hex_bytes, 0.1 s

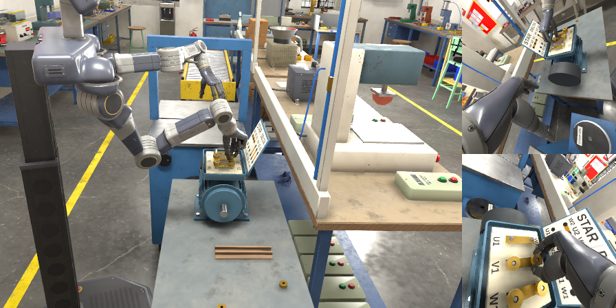R 33 638 1366, -1 100 -1, 52 1 85, 18, tips 14 30 124, 24 63 125, 5 63 124, -9 40 60, -21 39 54. L -74 538 1747, 0 100 0, -67 0 74, 96, tips 15 12 123, 21 -106 124, 4 -106 125, -13 -107 122, -28 -104 102. Base. Camera 1631, 2 42 91, 100 -5 0

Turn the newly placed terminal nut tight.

8018018047FE80FAD2F68800800800800800800800800800800800800800800800800805801800800800000800800800800800800800800800800800800800800800800800800
